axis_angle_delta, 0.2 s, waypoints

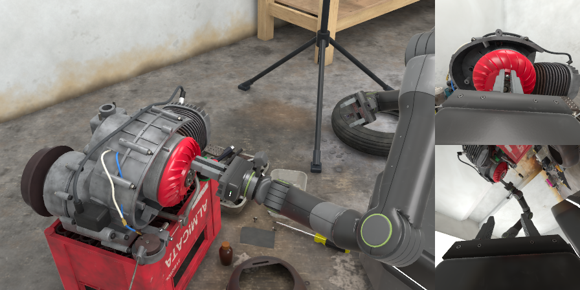R 456 -36 315, -21 95 23, -67 3 -74, 58. L 414 577 445, 85 49 20, 51 -86 -8, 12. Camera -333 1043 1117, 67 -47 -58, -60 -80 -4

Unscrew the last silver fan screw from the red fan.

right position: 0.0 0.0 0.0
left position: -0.2 0.3 0.0; rotation: -0.85 -0.48 -0.19 26.3; gripper: 2.2
